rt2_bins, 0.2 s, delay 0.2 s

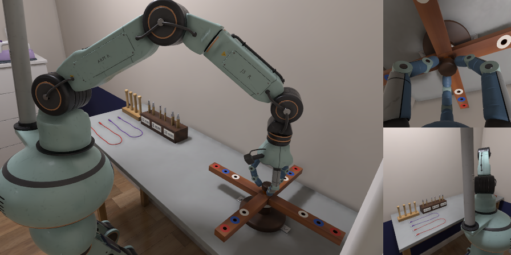R 312 -523 113, 0 1 -100, 76 65 0, 34, tips 0 -25 146, 21 11 145, -23 12 146. Base. Camera -256 -752 575, 65 62 -44, 70 -71 3

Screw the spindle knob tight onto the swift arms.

0 128 128 128 128 128 213 198 128 130 129 131 131 130 131 126 129 128 128 128
